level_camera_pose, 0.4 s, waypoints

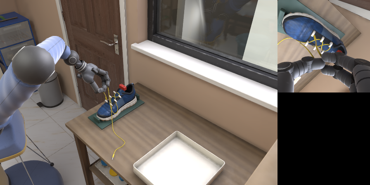R -196 764 1106, 56 80 19, 19 -35 92, 0, tips 0 -9 157, 15 4 159, -15 5 159. Base. Camera 961, -1 59 81, 100 2 0
R451691526556580519519465592000t500500500i500500500m500500500 B500500500

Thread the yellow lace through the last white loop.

R451692526t500505497i500496498m500496498
